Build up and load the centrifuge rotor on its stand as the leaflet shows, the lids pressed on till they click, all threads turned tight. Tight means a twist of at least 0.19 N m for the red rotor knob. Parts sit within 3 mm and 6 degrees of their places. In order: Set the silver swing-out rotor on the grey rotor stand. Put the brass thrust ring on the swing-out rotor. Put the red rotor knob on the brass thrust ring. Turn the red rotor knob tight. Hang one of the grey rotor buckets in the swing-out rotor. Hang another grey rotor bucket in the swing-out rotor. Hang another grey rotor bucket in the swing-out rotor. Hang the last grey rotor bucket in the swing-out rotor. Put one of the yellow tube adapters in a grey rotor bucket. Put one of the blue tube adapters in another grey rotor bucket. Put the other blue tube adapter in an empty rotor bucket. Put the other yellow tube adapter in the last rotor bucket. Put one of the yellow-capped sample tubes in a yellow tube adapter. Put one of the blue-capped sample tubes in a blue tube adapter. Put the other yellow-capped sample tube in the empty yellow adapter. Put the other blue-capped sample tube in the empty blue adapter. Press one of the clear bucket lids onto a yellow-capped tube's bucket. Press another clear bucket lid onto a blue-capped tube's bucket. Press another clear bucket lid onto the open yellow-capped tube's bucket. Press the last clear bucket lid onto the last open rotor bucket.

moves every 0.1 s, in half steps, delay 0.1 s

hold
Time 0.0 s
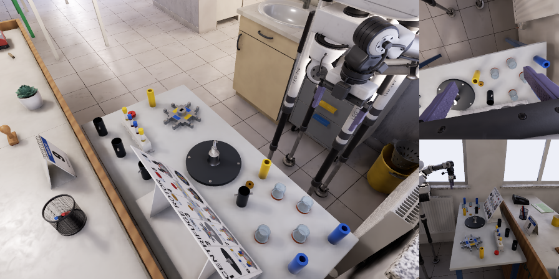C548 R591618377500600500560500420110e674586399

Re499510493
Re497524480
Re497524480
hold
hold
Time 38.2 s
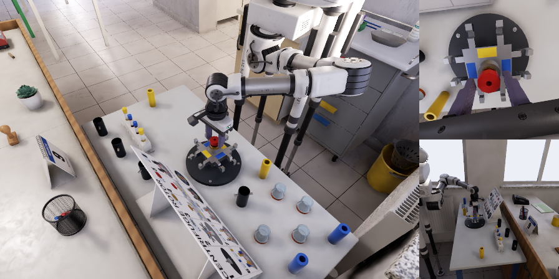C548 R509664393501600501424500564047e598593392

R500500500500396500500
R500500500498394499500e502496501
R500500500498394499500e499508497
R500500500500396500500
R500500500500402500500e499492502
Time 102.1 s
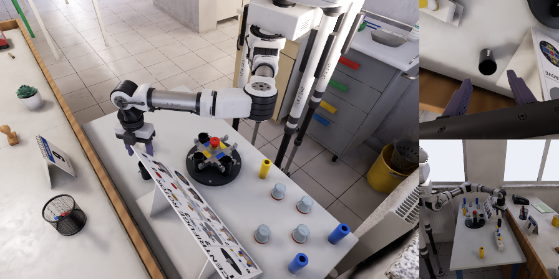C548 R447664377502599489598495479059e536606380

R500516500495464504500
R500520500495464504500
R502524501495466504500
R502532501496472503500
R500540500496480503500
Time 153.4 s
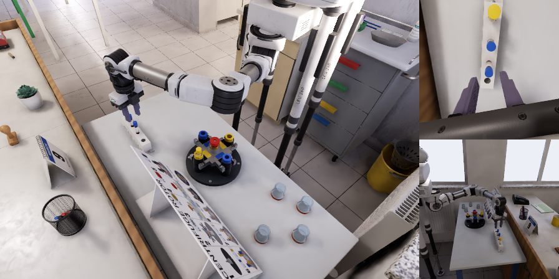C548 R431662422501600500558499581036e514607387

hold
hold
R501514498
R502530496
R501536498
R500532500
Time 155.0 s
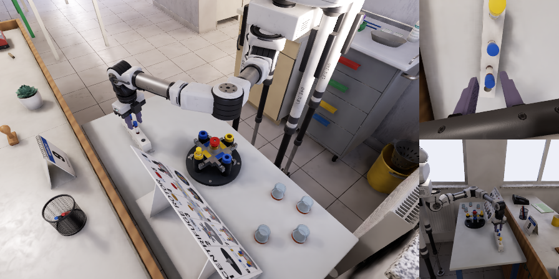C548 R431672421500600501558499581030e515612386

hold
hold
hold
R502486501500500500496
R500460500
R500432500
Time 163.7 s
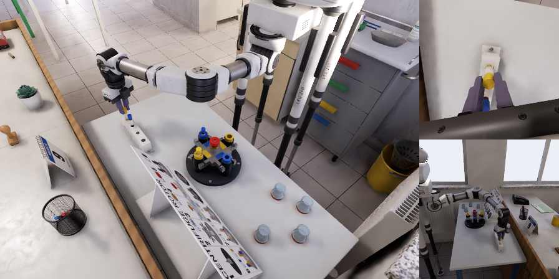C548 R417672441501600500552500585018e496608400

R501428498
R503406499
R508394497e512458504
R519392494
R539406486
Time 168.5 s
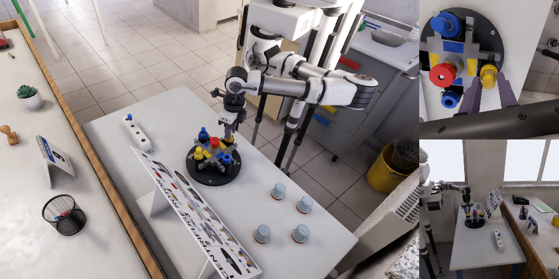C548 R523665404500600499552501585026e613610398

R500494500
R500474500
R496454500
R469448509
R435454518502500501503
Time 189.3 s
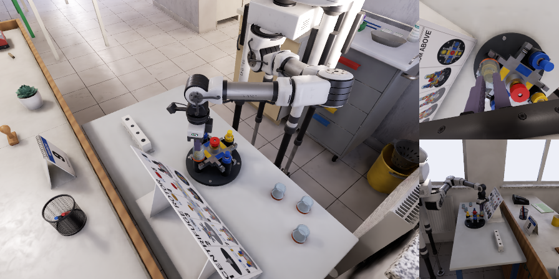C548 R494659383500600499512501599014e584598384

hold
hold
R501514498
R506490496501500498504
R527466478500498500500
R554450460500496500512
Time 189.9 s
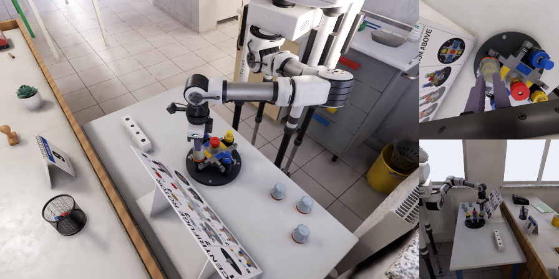C548 R495659382501600500512500599014e585598384

R572464447500494500500
R578486441500494500509
R580500436500494500500
R582504436500494500509
R581512438501494498500
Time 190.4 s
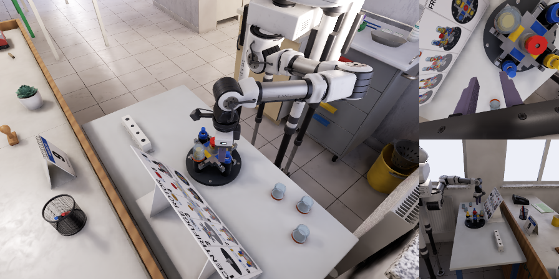C548 R516651367500600500507500600042e600597392

R581520438501494498509
R579524437498494499500
R578526439498494499509
R578530439500496500500
R578532439500496500500
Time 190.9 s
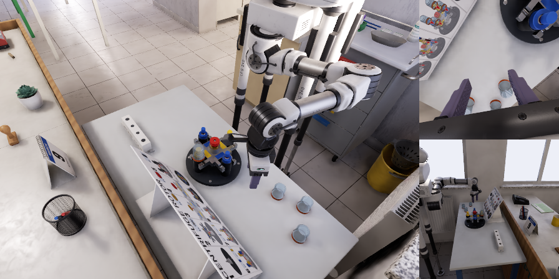C548 R538657350500600500501499600062e612602399

R578536441498494499500
R577536443498494499500
R577538443500494500500
R576538440500494500500
R576538440498494499500
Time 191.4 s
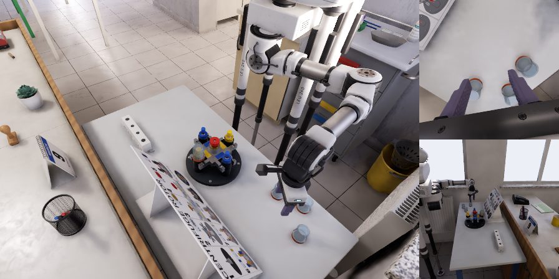C548 R560667334500600501496499600062e618609402

R571536444498494499500
R559530456
R541520467498498499500
R520510483498498499500
hold
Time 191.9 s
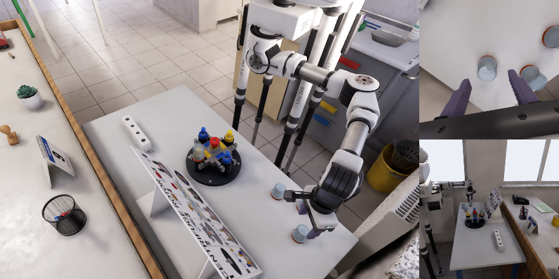C548 R575675322500600500492500600062e618614402

R500500500
hold
R500504500
R498524499e499518497
R496546498e499532497
R497558496
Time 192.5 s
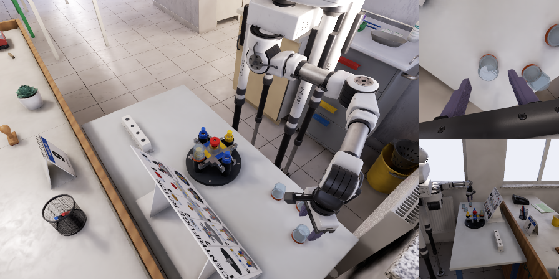C548 R575677322501600500492500600062e618616401

R499558497
R500544500
R499532502
R500516500
hold
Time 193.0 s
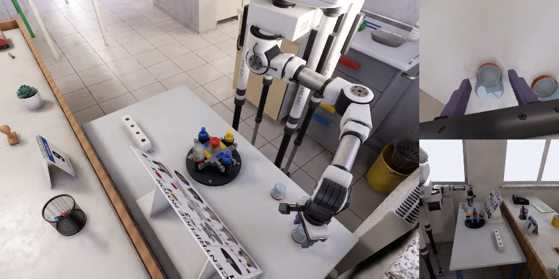C548 R575690322501600500492500600062e617623401

hold
hold
R500500500500500500460
R500500500500500500460
R500500500500500500460
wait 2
R500500500500500500460
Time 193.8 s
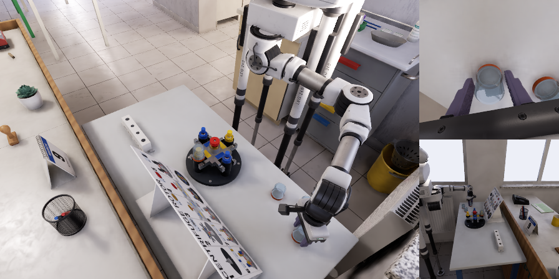C548 R575691322501600500492500600044e617623401

R500500500500500500490
R500500500500500500490
R500486500500500500490
R500462500
R499434502
R495412504
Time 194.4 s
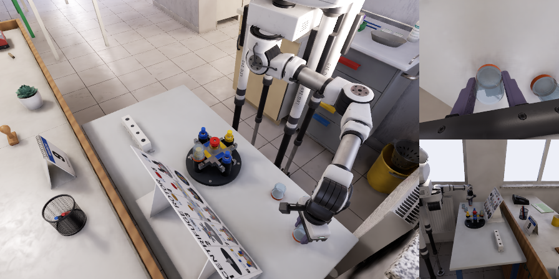C548 R575687322501600500492500600041e617621401

R494402508
R490398511
R481400519
R471408530
R458428543
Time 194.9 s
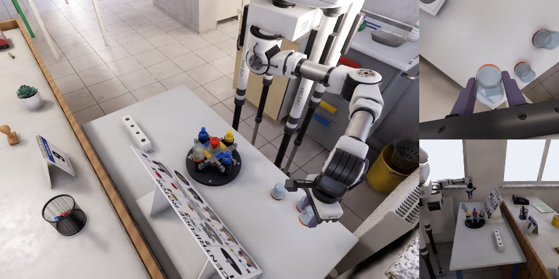C548 R573661324501600500492500600041e617608402

R442456560
R432480571
R430494574
R429500574502500501500
R428502575
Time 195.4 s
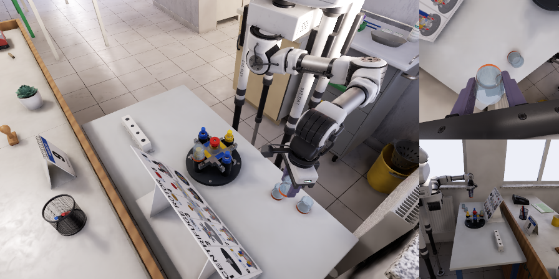C548 R557650341501600499492501600041e618600406

R428502575
R428502575
R428500575
R428500575
R428502575
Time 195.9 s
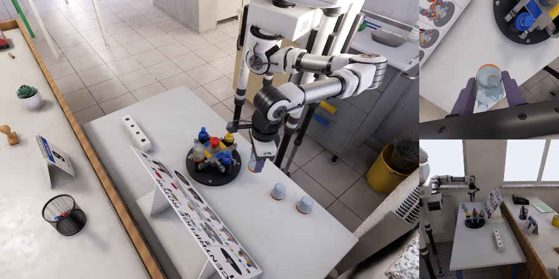C548 R537650361501600500492500600041e615597404

R429506574e467494472
R441514562
R461524541
R480524521
R492512507
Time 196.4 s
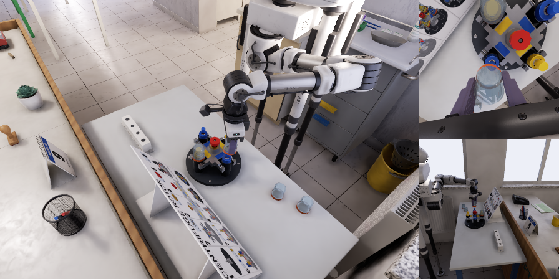C548 R520653378501600500492500600041e608595398

R497502501
hold
hold
R503524499
R503546499
R500552500
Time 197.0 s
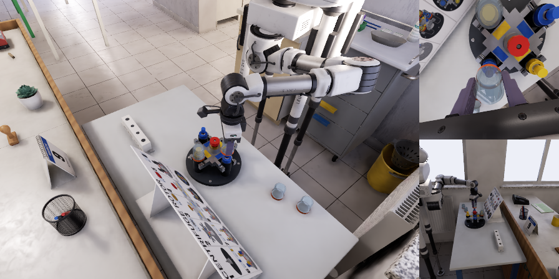C548 R519657379501600500492500600041e607596397

R500548500
R500538500
R500526500
R500520500
R500518500
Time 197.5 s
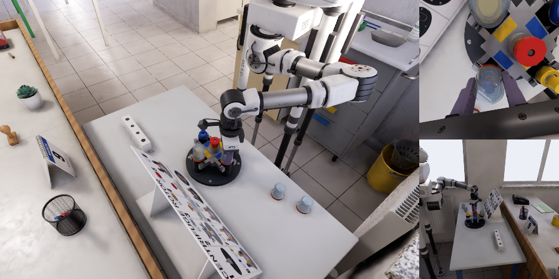C548 R519668379501600500492500600041e607601395

R500524500
R500530500
R502530501
hold
hold
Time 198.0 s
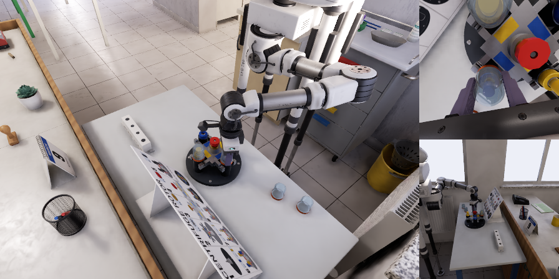C548 R519670379500600499491501600042e607602395

hold
R500514500
R500506500
R502504501
R502500501501500498513
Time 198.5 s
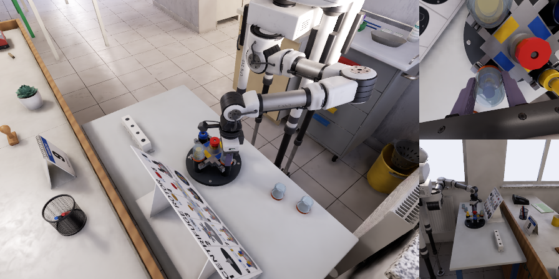C548 R519670379500600499492501600041e607602395

hold
hold
hold
hold
hold
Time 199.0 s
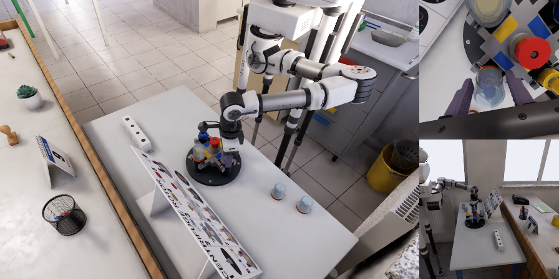C548 R519670379501600500492500600054e607602395

R500496500
R500474500
R503446499
R513424493
R528418485500500500504
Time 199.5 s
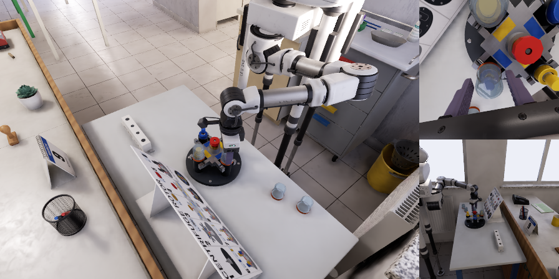C548 R519664379501600500492500600054e607599396

R558446474
R584484462500500500507
R593518458
R591540459
R585554461
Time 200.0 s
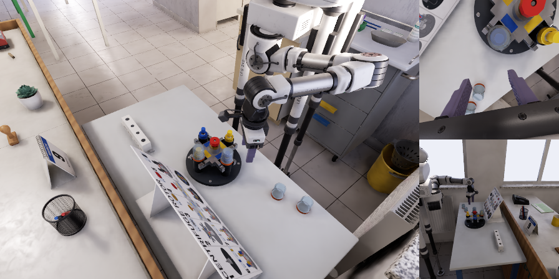C548 R537654371501600500492500600061e619598407

R584560462
R582562463
R576562465500500500503
R562552471
R544536480
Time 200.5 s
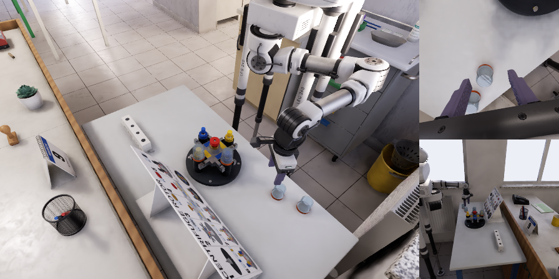C548 R559670361500600500492500600061e630608417

R523518490
hold
hold
R497500501
hold
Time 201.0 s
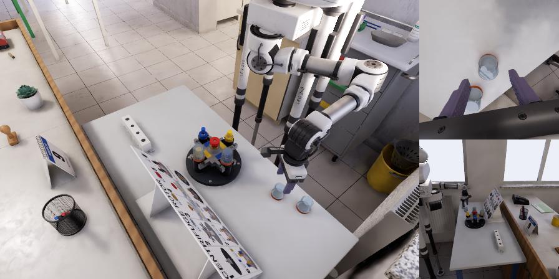C548 R566675359501600500492500600064e632611419

hold
hold
R499524497
R497548496
R498558499
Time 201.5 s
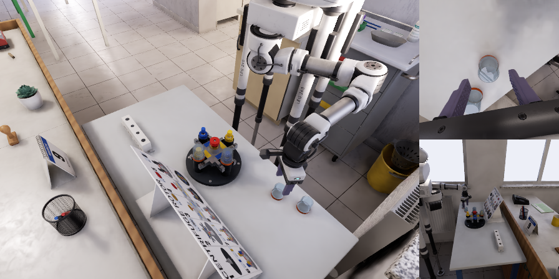C548 R565679359501600500492500600064e631612419

R500556500
R500544500e501530498
R500532500
R500516500
hold
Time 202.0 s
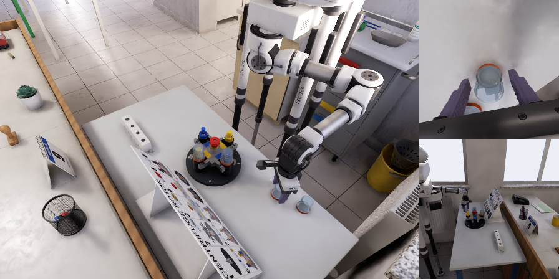C548 R565691358501600500492500600064e631619418

hold
R500500500500500500460
R500500500500500500460
R500500500500500500460
hold
R500500500500500500460
R500500500500500500490
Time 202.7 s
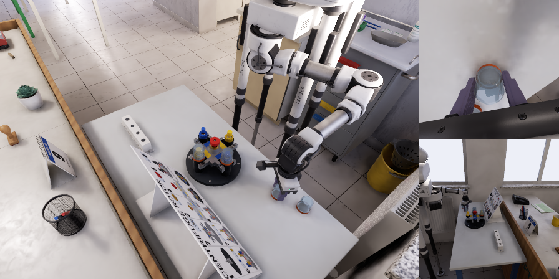C548 R565691358501600500492500600041e631620418

R500496500500500500490
R500474500500500500490
R499446502
R498418504
R495400504
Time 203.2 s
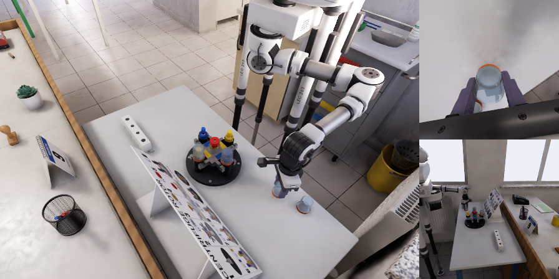C548 R565685358501600500492500600041e631617418

R490394511
R484396519
R473404531
R459418544
R445448559
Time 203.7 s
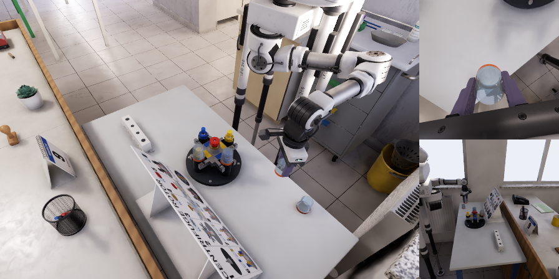C548 R561657363501600500492500600041e630602420

R432478571
R426494579
R427500582
R428502580502500501500
R426502579
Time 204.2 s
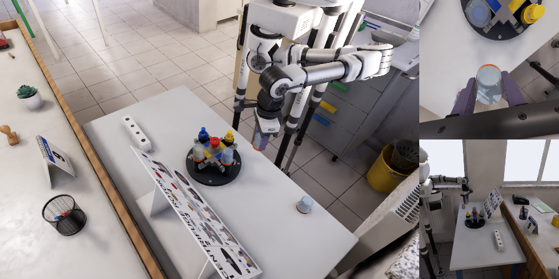C548 R543650382501600500492501600041e626594417

R426506579
R431510577e451498450
R448520557e461526449
R467528533e473528461
R486520515
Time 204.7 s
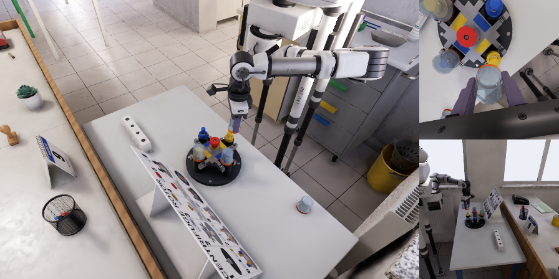C548 R525652402501600500492500600041e614592405

hold
hold
R500500500
R500504500
R500524500
